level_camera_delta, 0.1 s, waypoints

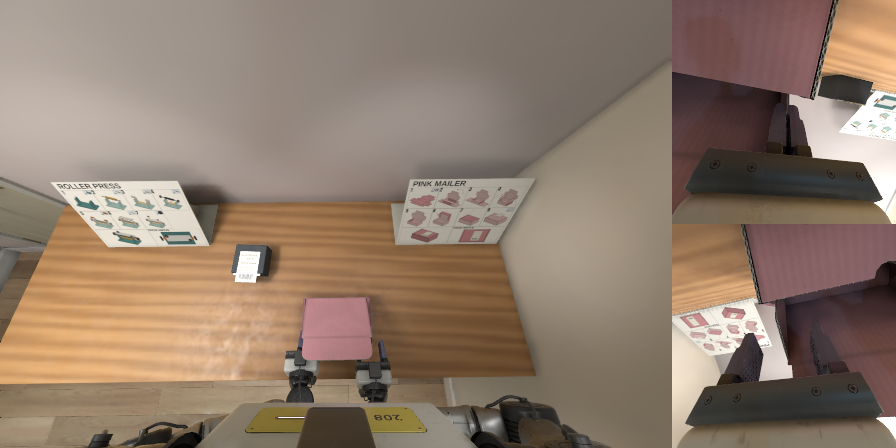R 105 784 -100, -1 45 89, -100 -3 0, 59. L -101 800 -74, -2 45 89, -100 3 -3, 2. Base. Head 0 69. Camera 907, 0 93 36, 100 0 0

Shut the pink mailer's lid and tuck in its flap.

R500478454499500500535 L500500500499499500498 B500500500 E504499
